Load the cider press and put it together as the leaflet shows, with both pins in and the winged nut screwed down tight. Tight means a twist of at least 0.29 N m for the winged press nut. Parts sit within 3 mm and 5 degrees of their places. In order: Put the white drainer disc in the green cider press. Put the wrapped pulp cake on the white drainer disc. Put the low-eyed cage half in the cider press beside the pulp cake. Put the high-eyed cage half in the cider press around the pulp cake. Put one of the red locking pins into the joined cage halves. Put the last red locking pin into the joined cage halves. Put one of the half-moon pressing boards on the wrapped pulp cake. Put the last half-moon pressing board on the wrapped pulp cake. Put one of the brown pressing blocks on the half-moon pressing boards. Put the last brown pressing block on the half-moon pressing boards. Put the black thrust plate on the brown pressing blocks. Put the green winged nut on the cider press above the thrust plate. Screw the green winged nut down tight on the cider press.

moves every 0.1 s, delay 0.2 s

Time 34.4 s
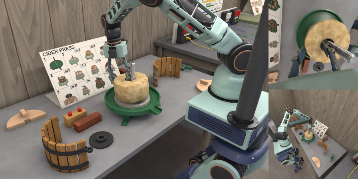C529 R485627503513599496596487474066e514517438

hold
hold
hold
R501495499
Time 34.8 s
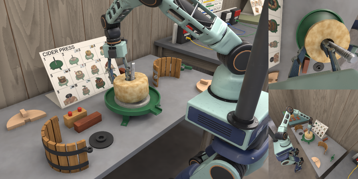C529 R484627503513599496595486474066e515517438

R502500499500500500514
R502500499500500500506
hold
hold
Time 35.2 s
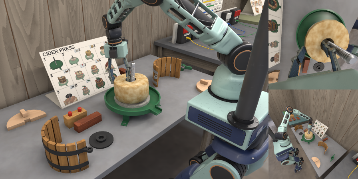C529 R485628503511599497596489473070e515516438

R502498499499500498500
R502495499498500493500
R502492500497500489500
R502490500497500488500
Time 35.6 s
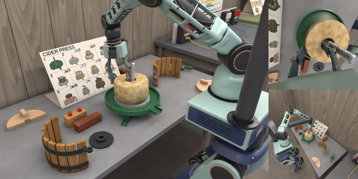C529 R485628503514599496595485474071e514517438

R502490500497500488500
R500491500497500487500
R499496500496500487500
R498499500496500487500
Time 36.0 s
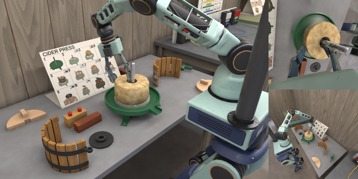C529 R485624503531595492591468475072e510523441

R499500500497500489500
R500500500498500494500
hold
hold
